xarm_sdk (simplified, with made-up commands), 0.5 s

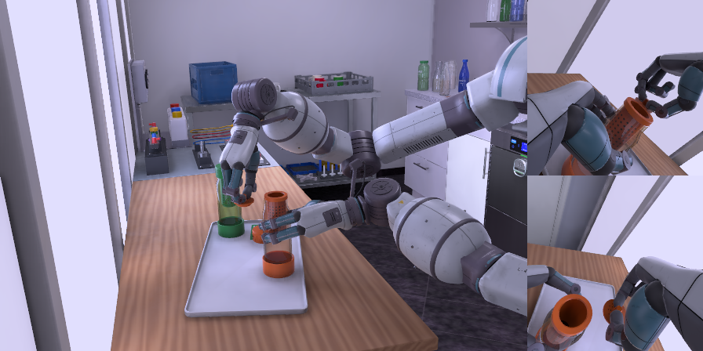R 772 -383 188, 2 0 -100, 80 60 1, 0, tips 24 43 132, 27 71 135, 9 55 81. L 704 -356 124, 47 -82 -34, -87 -49 -3, 54, tips 27 -20 153, 31 -93 154, 5 -95 154. Camera 1197 619 576, -41 -86 -29, -89 45 -5
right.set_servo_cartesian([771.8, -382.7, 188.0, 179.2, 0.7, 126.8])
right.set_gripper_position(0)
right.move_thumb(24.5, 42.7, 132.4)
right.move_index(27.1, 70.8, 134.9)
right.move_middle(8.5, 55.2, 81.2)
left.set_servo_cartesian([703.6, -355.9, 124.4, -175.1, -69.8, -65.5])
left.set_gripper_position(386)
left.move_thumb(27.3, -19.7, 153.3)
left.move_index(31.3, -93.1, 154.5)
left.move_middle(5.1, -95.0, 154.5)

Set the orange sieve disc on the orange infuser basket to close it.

right.set_servo_cartesian([703.5, -355.5, 222.7, 179.1, 0.5, 119.7])
right.move_thumb(25.1, 45.5, 131.4)
right.move_index(27.6, 68.8, 133.7)
right.move_middle(8.5, 54.7, 81.4)
left.set_servo_cartesian([703.6, -355.9, 124.2, -175.4, -69.8, -65.2])
left.set_gripper_position(280)
left.move_thumb(28.8, -55.7, 145.2)
left.move_index(29.7, -69.4, 149.3)
left.move_middle(5.5, -83.0, 151.4)
